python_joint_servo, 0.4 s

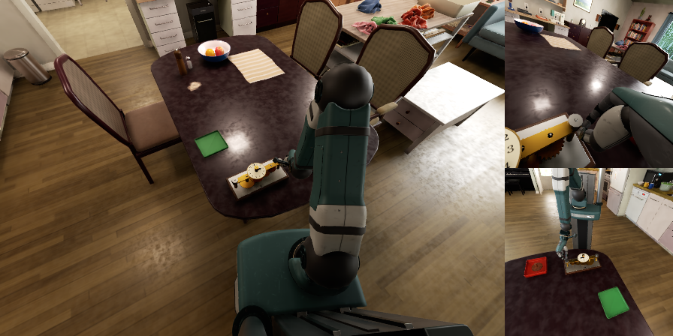R joints 6 43 135 -42 34, 518 -20 95, 23 32 -92, 84 -55 2, 0, tips 17 40 122, 17 54 124, 6 44 66. Torso joints 675. Base. Camera 10 168 863, 54 -4 -84, -8 -100 0
arm.servo_j([0.113, 0.750, 2.353, -0.726, 0.599])
arm.gripper.move(0.000)
arm.move_thumb(0.017, 0.040, 0.122)
arm.move_index(0.017, 0.054, 0.124)
arm.move_middle(0.006, 0.044, 0.066)
torso.move(0.675)
base.move(0.000, 0.000, 0.000)

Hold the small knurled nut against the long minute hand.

arm.servo_j([0.115, 0.748, 2.348, -0.718, 0.595])
arm.gripper.move(0.016)
arm.move_thumb(0.015, 0.021, 0.124)
arm.move_index(0.015, 0.073, 0.126)
arm.move_middle(0.006, 0.042, 0.072)
